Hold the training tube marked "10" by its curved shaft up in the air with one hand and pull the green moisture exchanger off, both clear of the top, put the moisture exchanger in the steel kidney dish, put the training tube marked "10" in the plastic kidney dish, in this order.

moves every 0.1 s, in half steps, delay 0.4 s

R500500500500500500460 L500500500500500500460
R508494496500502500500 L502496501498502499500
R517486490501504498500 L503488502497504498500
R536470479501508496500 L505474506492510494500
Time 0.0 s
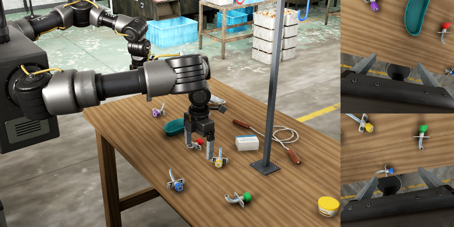C526 R521688560500600500555500417110e508595506 L466682663500600500555500417110e409592673

R558452465502514494500 L507462507487516491500
R573442458503518492500 L509452511485520487500
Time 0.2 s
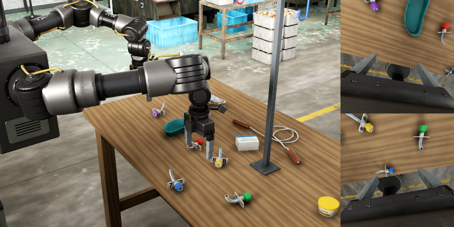C526 R521687560500600500555500416092e508595505 L466682663500600499555499416101e409592673

R577438456503518492500 L514446512483522483500
R578440454503518492500e492458477 L514444515483524483500
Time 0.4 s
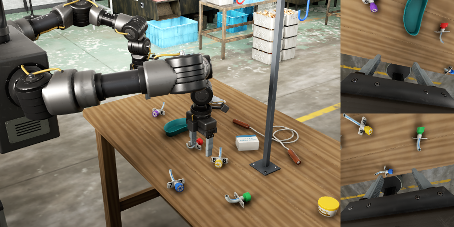C526 R525684558501600500552499415070e508594503 L467679664502600496552496415072e408591674

R576442458505518493500e490454483 L514444515483524483500
R563450466505516493500e492468490 L514446512483522483500
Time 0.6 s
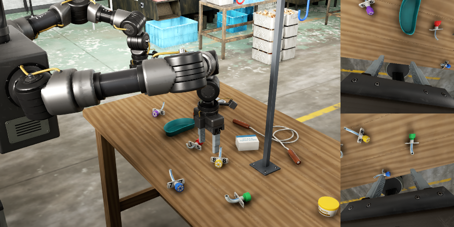C526 R533678553504600501547499412070e508591499 L468674665506599490545489411070e405588676

R542466475501510496500 L512450511485520483500
R522484486499506497500 L510458510489516485500
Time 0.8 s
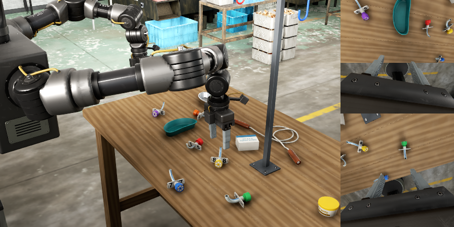C526 R541671548507600502540499409070e507586496 L470668667511598483536480409070e401586679

R508494496 L507472507492510490500
L502488504496506495500
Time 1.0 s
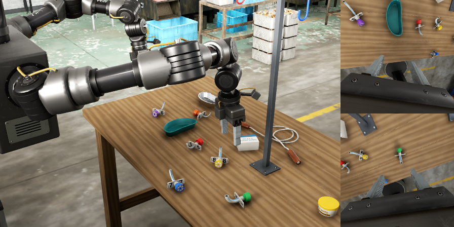C526 R549666544509600504535500406070e506582495 L471662668516596475526472408070e399584680

L500496500498502499500
R500500500 L500500500
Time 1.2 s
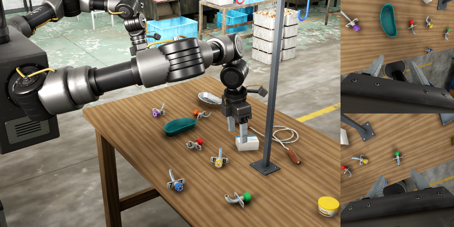C526 R551663543510599503532500405070e506582495 L472657669520593470518466408070e396583682

hold
hold
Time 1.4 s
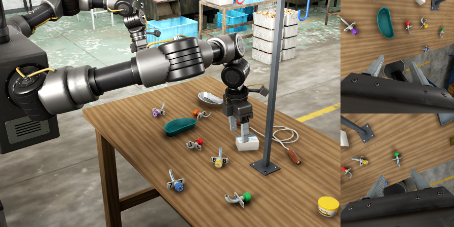C526 R552663543510599503532500405070e505582495 L473656670521592468515465408070e396583682

R500502500 L500504500
R500510500e499510497 L500510500e498506499
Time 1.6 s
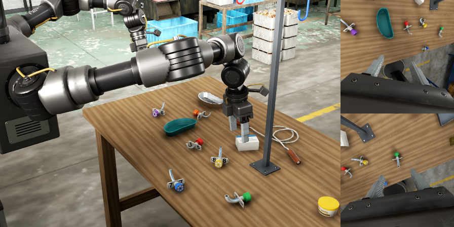C526 R552663543510599503532500405070e505582495 L473655670521592468515464408070e396583682

R500522500e499522497 L500522500e498516499
R500532500e499532497 L500532500e497530501
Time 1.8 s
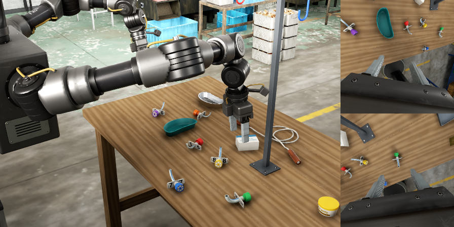C526 R552663543510599503532500405070e506582495 L473655670521592468515464408070e396583682

R500542500e501538498 L500540500e499540502
R500548500e501544498 L500548500e501544503
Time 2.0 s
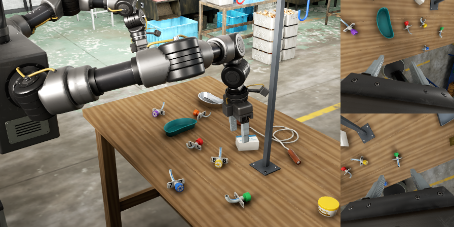C526 R552664543510599503532500405070e506583495 L473657670521592468515464408070e396583682

R500544500e501540498 L500544500e499542502
R500538500e499536497 L498538499e499538502
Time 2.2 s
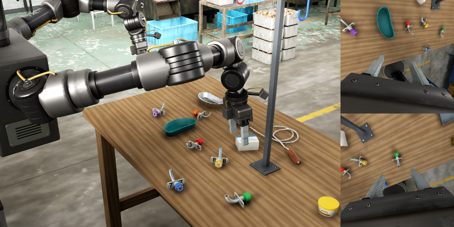C526 R552668543510599503532500405070e506586495 L473660670521592468515465408070e396586682

R498534499e498536499 L498534499e500536500
R498536499e498538499 L500536500e500538500
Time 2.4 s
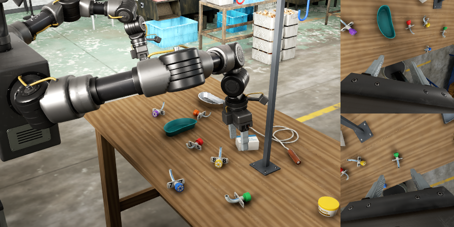C526 R552673543510599503532500405070e506591495 L473665670521592468515464408070e396591682

R500540500e500540500 L500538500e500540500
R500540500e500540500 L500538500e500538500
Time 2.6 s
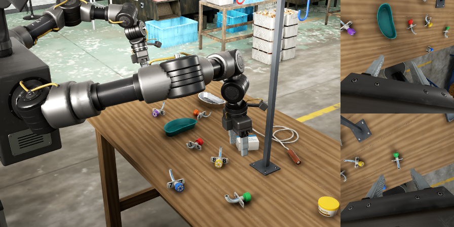C526 R552678543510599503532500405070e506595495 L473670670521592468515464408070e396596682

R500536500e498538499 L500536500e498536499
R500540500e498540499 L500542500e500542500
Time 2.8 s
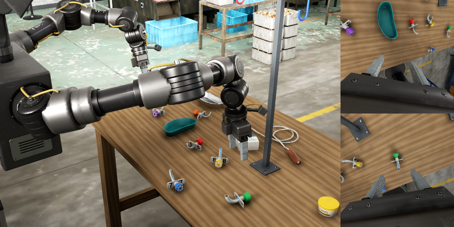C526 R552682542510599503532500405070e506599495 L473674670521592468515464408070e396600682

R500544500e500544500 L498544499e500546500
R499542502e501544498 L500542500e500542500
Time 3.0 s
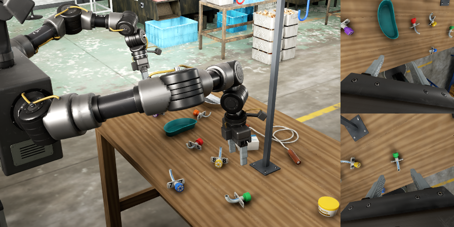C526 R552686543510599503532500405070e506604495 L473678670521592468515464408070e396604682

R499536502e499538497 L499538502e500538500
R500536500e498536499 L499538502e500538500
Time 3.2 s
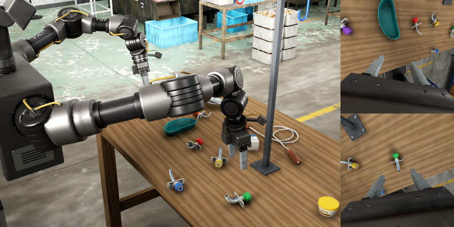C526 R552691542510599503532500405070e506608495 L473683670521592468515464408070e396609682

R500538500e498538499 L500536500e500538500
R500538500e499538497 L500538500e500538500
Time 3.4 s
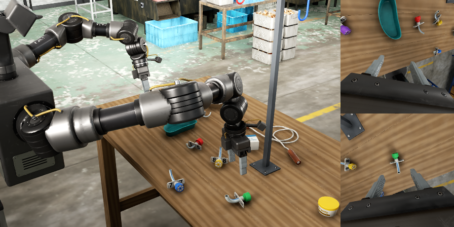C526 R552695543510599503532500405070e506613495 L473687670521592468515464408070e396613682

R500536500e499536497 L500536500e500536500
R498536499e499536497 L500536500e500536500
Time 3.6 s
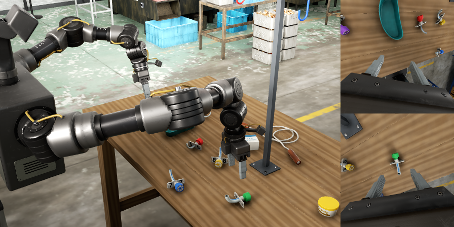C526 R552699543510599503532500405070e506617495 L473692670521592468515464408070e396618682

R498536499e499536497 L498534499e500536500
R500532500e498534499 L498532499e498534499
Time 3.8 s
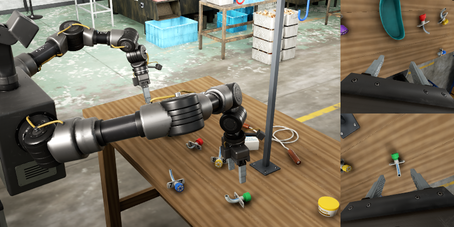C526 R552704543510599503532500405070e506621495 L473696670521592468515464408070e396622682

R500524500e497530501 L500526500e498530499
R500514500e498520499 L500514500e499520497
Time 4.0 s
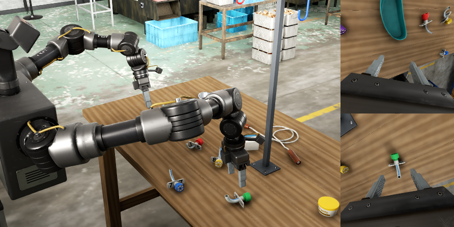C526 R552708543510599503532500405070e506625495 L473700670521592468515464408070e396626682

L500504500
hold
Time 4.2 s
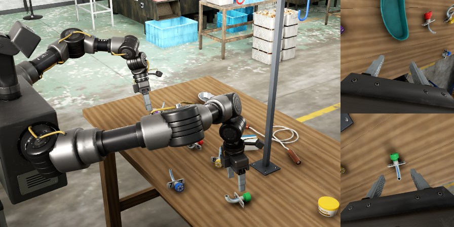C526 R552712543510599503532500405070e506629495 L473704670521592468515464408070e396630682

hold
hold
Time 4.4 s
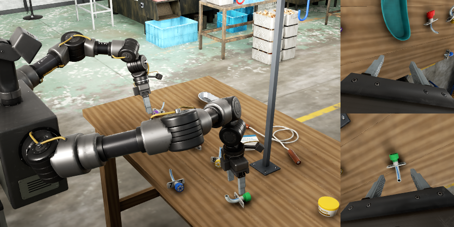C526 R552713543510599503532500405070e506632495 L473706670521592468515464408070e396632682

R500512500500500500476
R497524501
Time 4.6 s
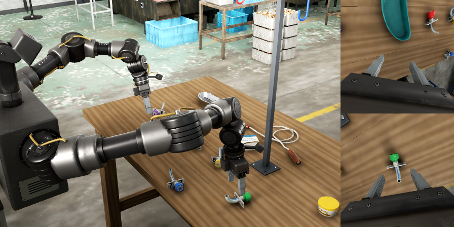C526 R552713543510599503532500405070e506631495 L473705670521592468515464408070e396632682

R496542499
R496558499
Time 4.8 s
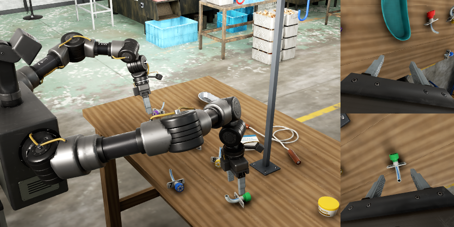C526 R552713543510599503532500405070e506632495 L473705670521592468515464408070e396632682

R496558499
R497550501
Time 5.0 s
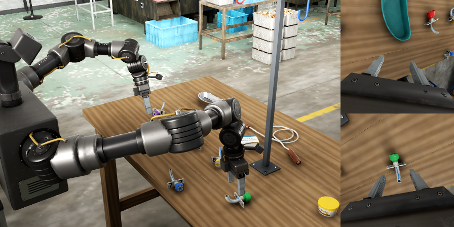C526 R552716543510599503532500405051e506633495 L473706670521592468515464408070e396632682

R499532502
R500516500
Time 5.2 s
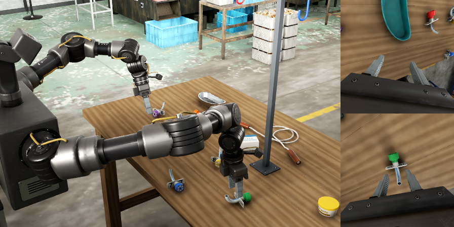C526 R551722543510599503532500405046e507637495 L473705670521592468515464408070e396632682

R500508500
hold
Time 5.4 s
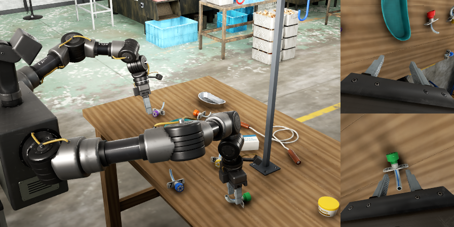C526 R551728543510599503532500405046e507640495 L473706670521592468515464408070e396632682

R499502502
R499500502501500498460
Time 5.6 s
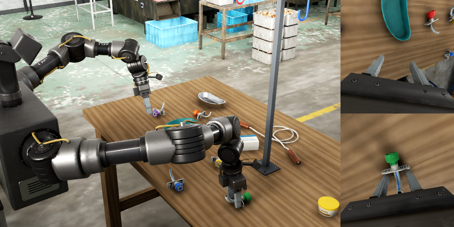C526 R551730543510599503532500405046e508641495 L473706670521592468515464408070e396632682

R500500500501500498460
R501500498500500500460
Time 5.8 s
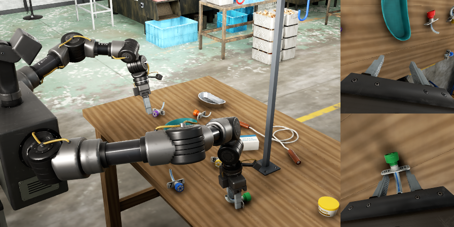C526 R551730543510599503532500405046e508642495 L473706670521592468515464408070e396632682

R500500500500500500469
hold
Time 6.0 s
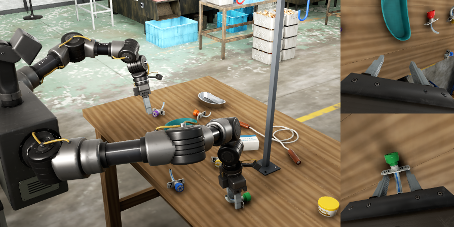C526 R551730543511599504532500405046e508642495 L473706670521592468515464408070e396632682

R498500499
R498498499
